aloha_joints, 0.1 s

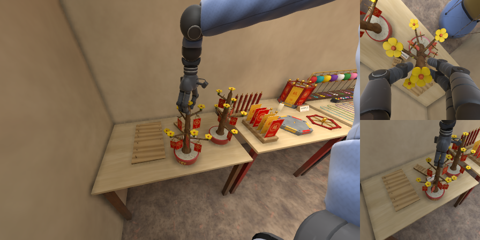R joints 139 34 -124 117 -69 32 36, 657 -179 395, 0 0 -100, -65 76 0, 32, tips 0 -28 177, 15 27 178, -15 27 178. Torso joints 556. Base. Head -12 37. Camera 140 -23 726, 78 -16 -60, -21 -98 0
[2.419, 0.601, -2.162, 2.050, -1.207, 0.567, 0.635, 0.21, 0.000, -0.028, 0.177, 0.015, 0.027, 0.178, -0.015, 0.027, 0.178, 0.556, 0.000, 0.000, 0.000, -0.211, 0.645]

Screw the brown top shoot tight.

[2.423, 0.595, -2.177, 2.051, -1.189, 0.568, 0.309, 0.22, 0.000, -0.028, 0.176, 0.015, 0.027, 0.178, -0.015, 0.027, 0.178, 0.557, 0.000, 0.000, 0.000, -0.209, 0.645]
